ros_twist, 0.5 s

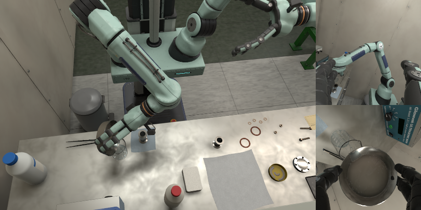R 595 -245 1073, 17 -76 -63, 65 -40 65, 124, tips 0 -75 177, 15 74 178, -15 69 178. L 419 186 1413, -6 -100 -7, -91 2 42, 152, tips 0 92 177, 15 -91 178, -15 -91 178. Camera 955 -142 1876, -51 9 -86, 14 99 2

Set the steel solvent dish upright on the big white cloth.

right_twist: {linear: {x: 0.009, y: 0.026, z: -0.004}, angular: {x: -0.40, y: 0.14, z: 0.00}}
right_gripper: {position: 0.109}
right_thumb: {thumb_x: 0.000, thumb_y: 0.000, thumb_z: 0.000}
right_index: {index_x: 0.000, index_y: 0.000, index_z: 0.000}
right_middle: {middle_x: 0.000, middle_y: 0.000, middle_z: 0.000}
left_twist: {linear: {x: 0.000, y: 0.000, z: 0.000}, angular: {x: 0.00, y: 0.00, z: 0.00}}
left_gripper: {position: 0.152}
left_thumb: {thumb_x: 0.000, thumb_y: 0.000, thumb_z: 0.000}
left_index: {index_x: 0.000, index_y: 0.000, index_z: 0.000}
left_middle: {middle_x: 0.000, middle_y: 0.000, middle_z: 0.000}
